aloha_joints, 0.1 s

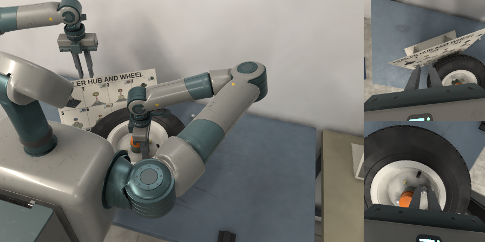R joints 97 25 -106 137 -96 77 7, 385 -80 158, 0 -1 -100, -97 -25 0, 18. L joints 105 44 -92 110 -77 95 -94, 560 220 323, 0 0 -100, 34 -94 0, 27. Torso joints 748. Base. Camera -279 -412 1086, 67 20 -72, 29 -96 1
[1.837, 0.764, -1.600, 1.914, -1.344, 1.653, -1.635, 0.21, 1.686, 0.442, -1.855, 2.389, -1.673, 1.342, 0.123, 0.14, 0.748, 0.000, 0.000, 0.000]

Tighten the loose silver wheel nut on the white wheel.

[1.837, 0.764, -1.600, 1.914, -1.344, 1.653, -1.635, 0.21, 1.680, 0.443, -1.850, 2.390, -1.674, 1.348, 0.243, 0.00, 0.747, 0.000, 0.000, 0.000]
